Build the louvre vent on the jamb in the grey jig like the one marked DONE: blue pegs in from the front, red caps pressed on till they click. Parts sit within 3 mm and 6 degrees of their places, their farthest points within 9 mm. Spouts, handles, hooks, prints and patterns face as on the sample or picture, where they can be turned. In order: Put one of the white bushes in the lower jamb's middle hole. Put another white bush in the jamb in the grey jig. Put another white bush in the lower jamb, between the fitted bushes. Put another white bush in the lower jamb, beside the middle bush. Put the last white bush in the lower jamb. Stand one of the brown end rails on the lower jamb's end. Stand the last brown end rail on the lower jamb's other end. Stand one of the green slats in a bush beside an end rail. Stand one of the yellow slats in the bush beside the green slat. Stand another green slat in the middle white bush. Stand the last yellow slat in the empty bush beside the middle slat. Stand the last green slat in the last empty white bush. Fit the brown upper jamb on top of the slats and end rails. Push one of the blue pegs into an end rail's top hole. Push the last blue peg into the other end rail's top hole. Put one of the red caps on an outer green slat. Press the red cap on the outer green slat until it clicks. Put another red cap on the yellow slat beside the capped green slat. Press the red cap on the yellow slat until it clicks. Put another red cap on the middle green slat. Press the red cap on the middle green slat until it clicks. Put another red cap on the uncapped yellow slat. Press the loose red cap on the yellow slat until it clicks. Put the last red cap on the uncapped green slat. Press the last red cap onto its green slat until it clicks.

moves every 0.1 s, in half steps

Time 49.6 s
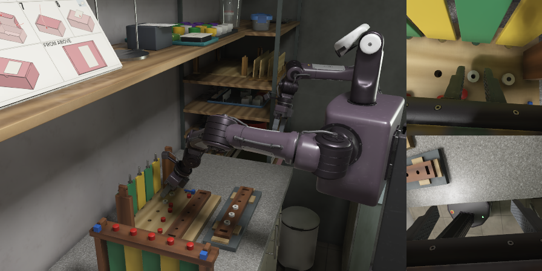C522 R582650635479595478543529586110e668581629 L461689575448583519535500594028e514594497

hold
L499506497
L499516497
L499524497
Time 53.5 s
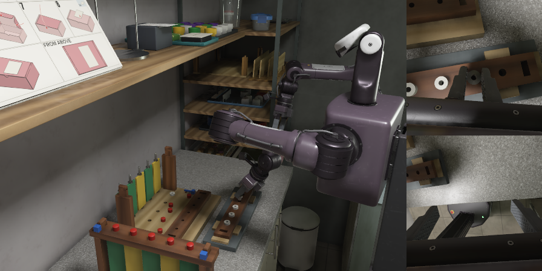C522 R582650635480595478543529586110e668581629 L535688571455583532558500581021e518593506

hold
hold
L499504497
L498512499
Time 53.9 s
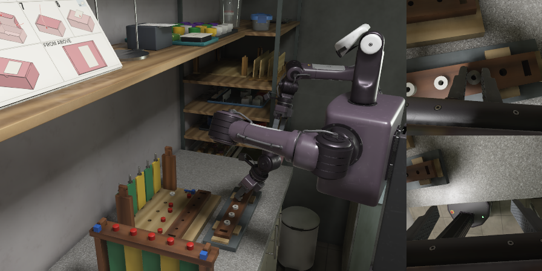C522 R582650635479595478543529586110e668581629 L535689571455583532558500581021e518593506

L499514497
L501514498
L501518498
L502522496
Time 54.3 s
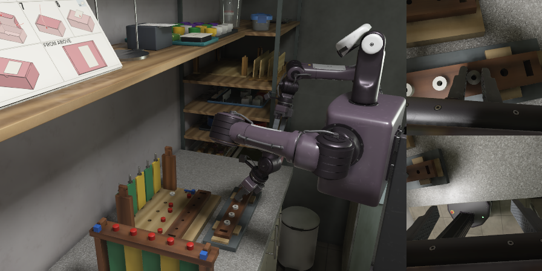C522 R582650635479595479543529586110e668581629 L535691571454582533558500581021e518595506

hold
hold
L500516496
hold
hold
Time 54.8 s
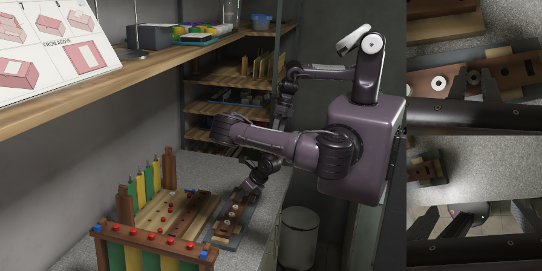C522 R582650635479595478543529586110e667580629 L535691571454582533558500581021e518595506

L500520496
L500524496
L500526496
L500526496e505508504
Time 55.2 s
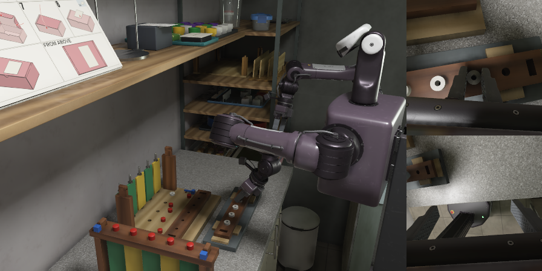C522 R582650635479595479543529586110e667580629 L535693571454582533558500581021e518596506

L500518496
L500512496
L502506496
L502500496499500497510
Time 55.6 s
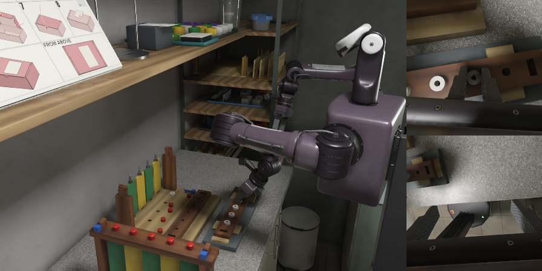C522 R582650635480595478543529585110e667580629 L534693571454582533558500581021e519596507

L502500496498500499507
hold
hold
hold
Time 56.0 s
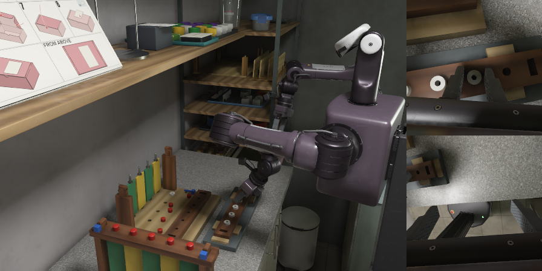C522 R582650635479595478543529586110e668581629 L534693571454583532558500581031e519596507

L501500498
hold
hold
L499484497
L494468499500498500500
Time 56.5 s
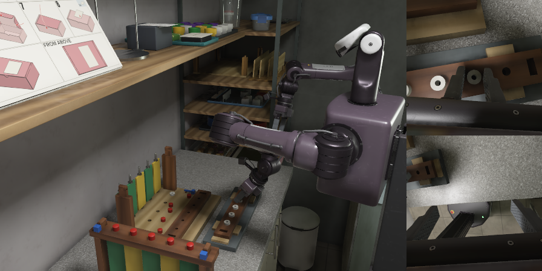C522 R582650635479595478543529586110e668581629 L534692571455583532558500581028e519595507

L476464504502496501500
L453472510502496501500
L424486518502496501500
L404498522501494503500
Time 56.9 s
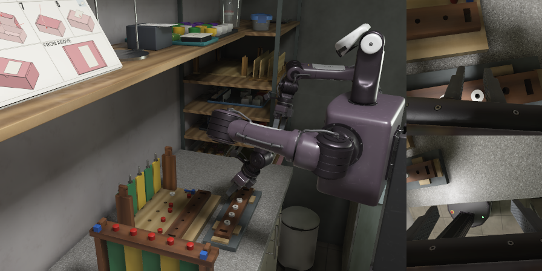C522 R582650635479595478543529586110e668581629 L527686573453583532556500583028e516591502

L397504523501492503500e492498480
L398504526502492501500e495498487
L398502526502494501500
L399502524501494503500
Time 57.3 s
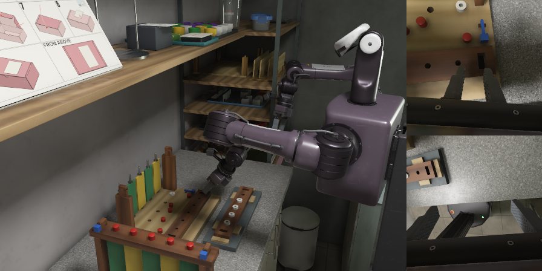C522 R582650635480595478543529586110e668580629 L501687580451582529551500586028e514591499

L399502524503492504500
L401504525504494502500
L404504524502494501500
L409502522501494503500
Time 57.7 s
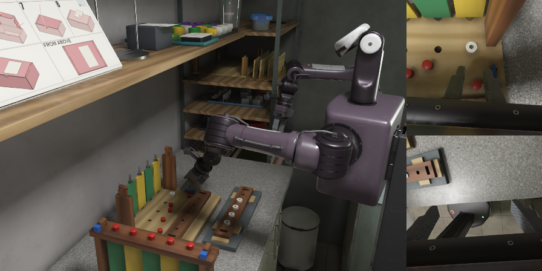C522 R582650635480595479543529586110e668581629 L478689586448581527546500589028e515595501

L434502517
L460500509
L483500503502500501500
hold
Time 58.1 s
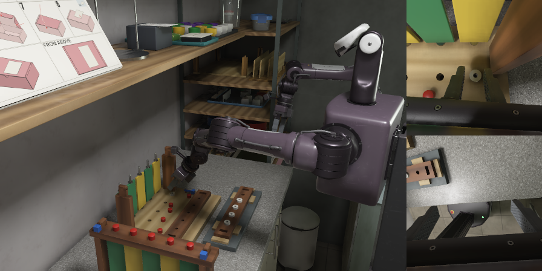C522 R582650635480595478543529586110e668581629 L467689589447580527545500589028e517598504

hold
hold
L498504499
L496514503
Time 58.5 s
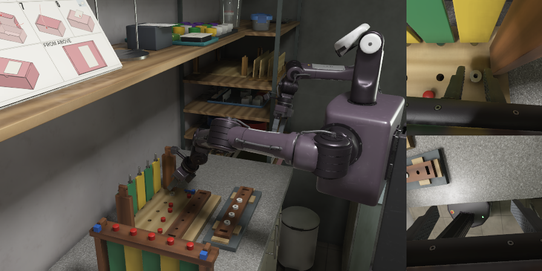C522 R582650635479595478543529586110e668581629 L467690589446580527545500589028e517599504

L497524505
L500530504
L500526500
L502518496
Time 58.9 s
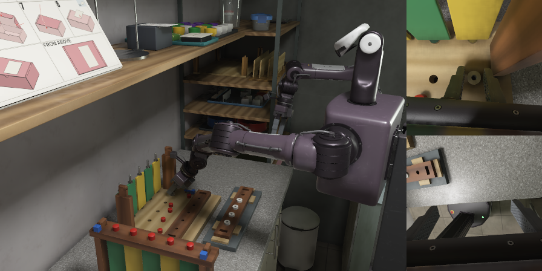C522 R582650635480595478543529586110e668581629 L466695591447580527545500589028e519603507

L502508496
hold
hold
L500498496500500500472
hold
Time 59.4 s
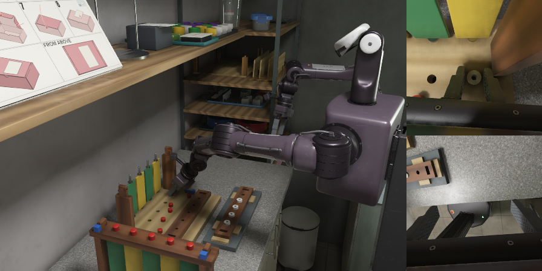C522 R582650635479595478543529586110e668581629 L466697591446580527545500589028e519604507

hold
hold
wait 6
L502496496
hold
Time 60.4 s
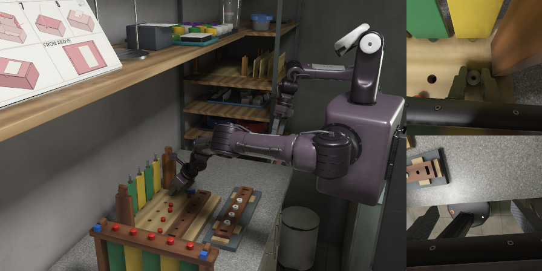C522 R582650635480595478543529586110e668581629 L466697591447580527545500589021e519604507

hold
hold
L502482496e504486506
L504464495500502500500e496472498
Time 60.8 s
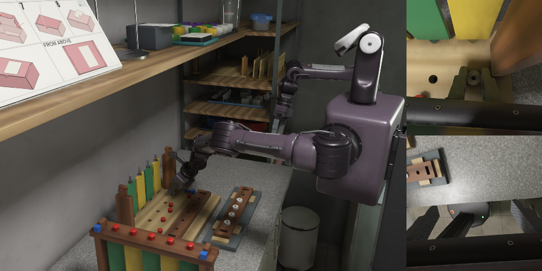C522 R582650635480595478543529586110e668581629 L466694591446580527545500589021e519603507

L521452494500506500500
L544454493500508500500
L572466489500508500500
L597484488501510498500
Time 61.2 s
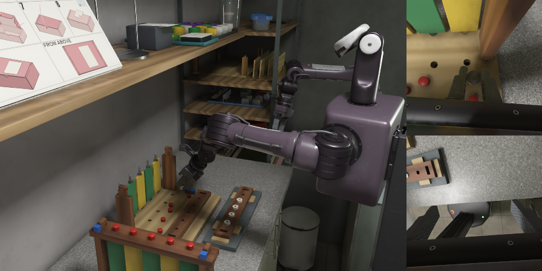C522 R582650635480595478543529586110e668581629 L476687590448580530550500587021e516594502

L608492489500512500500
L609494487500512500500
L609494487500514500500e505484504
L609492487500514500500
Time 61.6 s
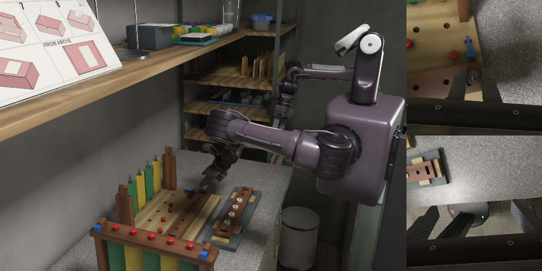C522 R582650635480595478543529586110e668581629 L503685587451580536559500581021e515590501

L609492487498512499500
L609492487498512499500
L609492487500512500500
L606494488500510500500
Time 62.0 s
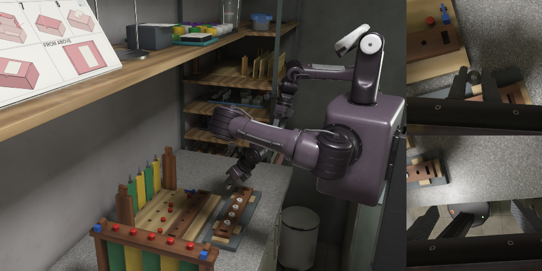C522 R582650635480595478543529586110e668581629 L527683585455580540566500575021e518589505

L588500488500508500500
L567508491500506500500
L538516494e515510523
L513520495
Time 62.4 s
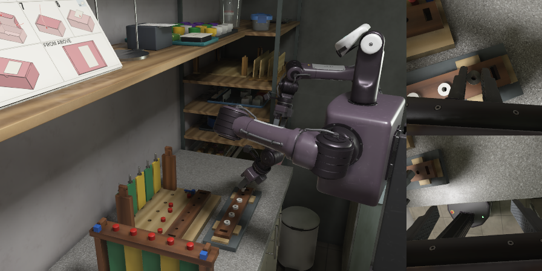C522 R582650635479595478543529586110e668581629 L540686584456580541569500572021e522591511

L502514496
L498508495
hold
hold
hold
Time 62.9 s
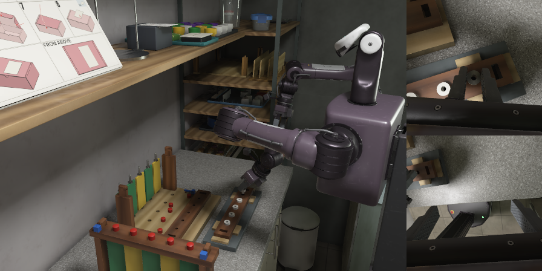C522 R582650635480595478543529586110e668580629 L539688583457580541569500572021e522593512

L501498498
hold
L500498500
hold
hold
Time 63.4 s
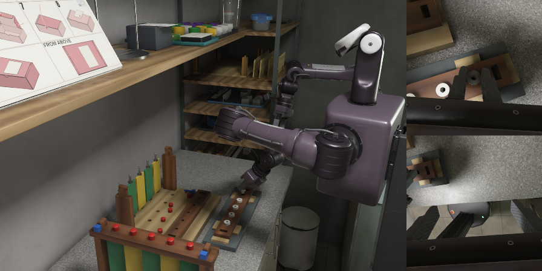C522 R582650635479595478543529586110e668580629 L539688584457580541569500572021e522593512

hold
L502506496
L503512495
L503514495
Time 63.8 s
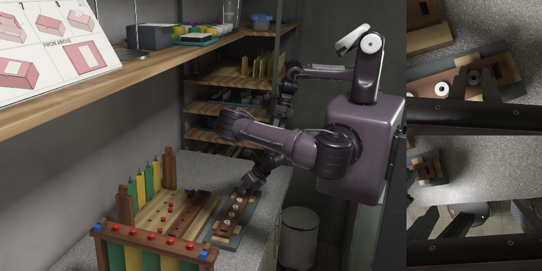C522 R582650635480595478543529586110e668580629 L539689584457580541569500572021e522594512

L502514496
L502516496
L502522496
hold
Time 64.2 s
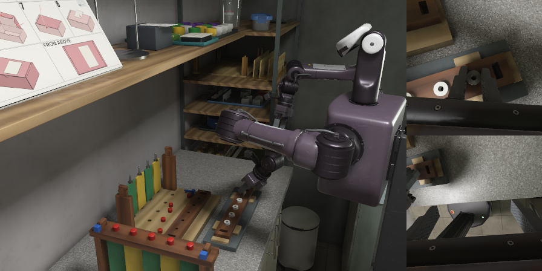C522 R582650635479595479543529586110e667580629 L540690584455579542569500573021e523595513

hold
hold
hold
L503522495
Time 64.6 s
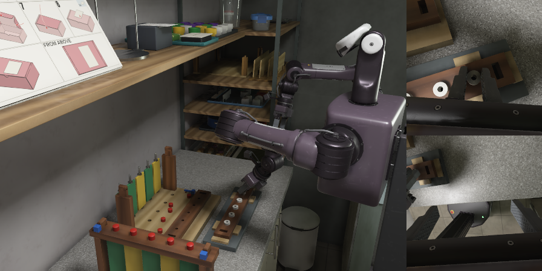C522 R582650635480595478543529586110e667580629 L539691584456579542569500573021e523595513

L503526495
L503530495
L503528495
L503518495
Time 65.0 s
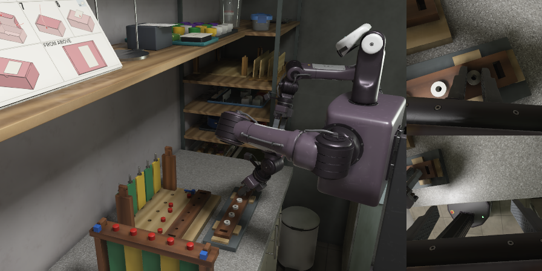C522 R582650635479595479543529586110e667580629 L540693584455579542569500572021e523596513

L501510494
L501502494
L500498496497500496510
L502496496498500499508
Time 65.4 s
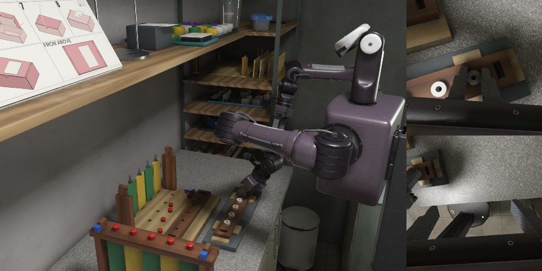C522 R582650636480595478543529585110e667580629 L539693584457580541569500572020e522596512

hold
hold
L502498496
hold
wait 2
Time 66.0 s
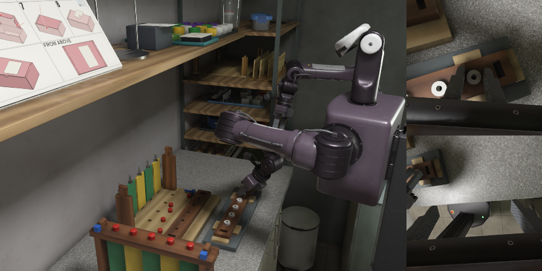C522 R582650635479595478543529586110e668580629 L540693584457580541569500572028e523596513

hold
L500482496501498498500
L497464492499498497500
L477454480497496496500
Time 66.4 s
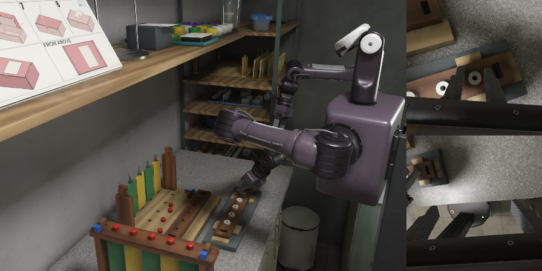C522 R582650635479595478543529586110e668580629 L539688583457581540568500573028e522594511

L453452464497494496500
L432456449496494494500e463458430
L421462439495492493500
L417466437495492493500
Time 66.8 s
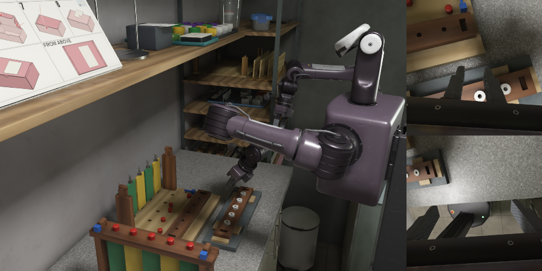C522 R582650635480595478543529586110e668581629 L523679572459584535564499577028e514585496

L419466438495492491500
L419466438495490491500
L419466438495490493500
L419466438495490493500
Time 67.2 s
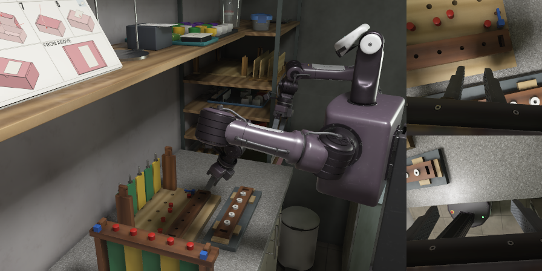C522 R582650635479595478543529586110e668581629 L505671558462588529558498581028e509581475

L417466437495490491500e499484428
L417466437494490490500
L417464437494488490500
L419466438493488492500
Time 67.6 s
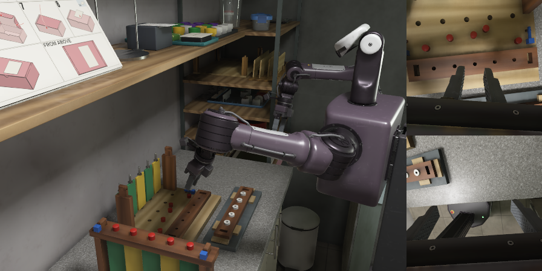C522 R582650635479595478543529586110e668581629 L486664545467592522551498586028e510578459

L419466438493490492500
L417466437495490491500
L417466437495490491500e508486479
L419466438495490493500e505486494
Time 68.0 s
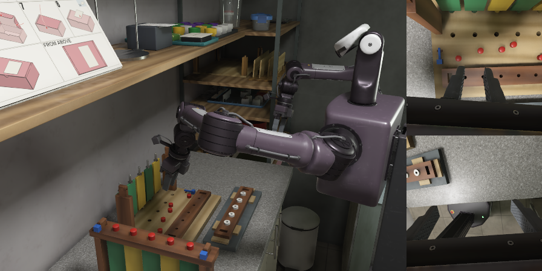C522 R582650635480595478543529586110e668581629 L467656531472595516545498590028e511576452

L419464438495490493500e502492501
L417466442495492493500e500492513
L414468449494492495500
L410478469494492495500
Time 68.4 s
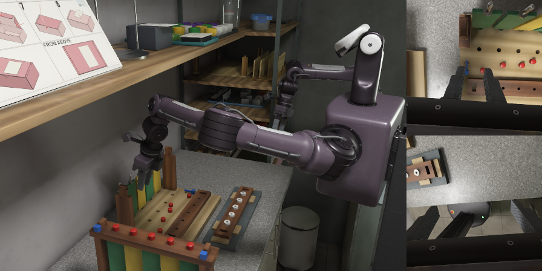C522 R582650635480596479543528586110e668581629 L448649519476597510538499592028e512574453

L411490494496492494500
L431498509e494504595
L456500512498498499500
L482498505
